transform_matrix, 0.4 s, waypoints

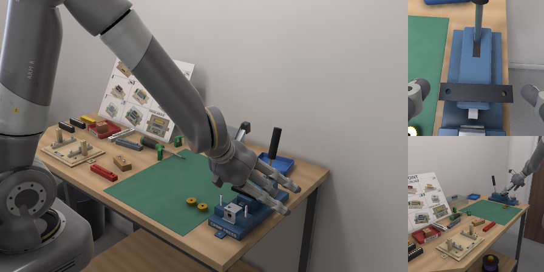R 541 -195 96, 64 4 -77, 6 -100 0, 111, tips 0 -68 176, 30 122 159, 0 66 178, -30 125 157. Camera -176 -710 637, 66 62 -42, 68 -73 0
matrix: 0.766 0.065 0.640 0.541 0.048 -0.998 0.044 -0.195 0.641 -0.003 -0.767 0.096; gripper: 0.111; thumb: 0.000 -0.068 0.176; index: 0.030 0.122 0.159; middle: 0.000 0.066 0.178; ring: -0.030 0.125 0.157

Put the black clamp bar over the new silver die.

matrix: 0.764 0.073 0.641 0.541 0.053 -0.997 0.049 -0.197 0.643 -0.003 -0.766 0.073; gripper: 0.097; thumb: 0.000 -0.063 0.176; index: 0.030 0.124 0.157; middle: 0.000 0.059 0.178
